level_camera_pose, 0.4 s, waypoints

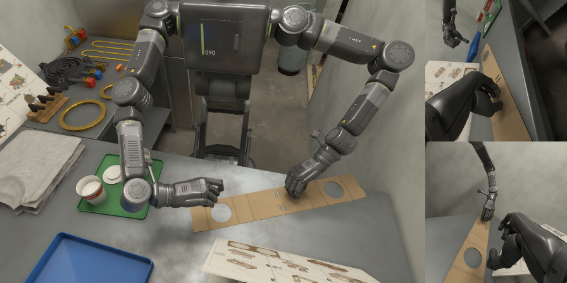R -7 641 330, 51 85 11, 83 -52 18, 30, tips 15 16 107, 16 78 108, 6 43 74, -10 40 66, -22 39 59. L 286 744 405, -2 93 -36, 98 9 18, 15, tips 14 -33 124, 22 -64 126, 4 -62 125, -12 -63 122, -28 -65 109. Base. Camera 763, 0 76 65, 100 0 0
R498660332551585511583448518030t500500500i500500500m500500500r500500500l500500500 L572686351498593464598509518015t500500500i500500500m500500500r500500500l500500500 B500500500

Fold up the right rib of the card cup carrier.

R488667335543590509588456518030l500500501 L572687351498594465598509518025t502510502i499499501
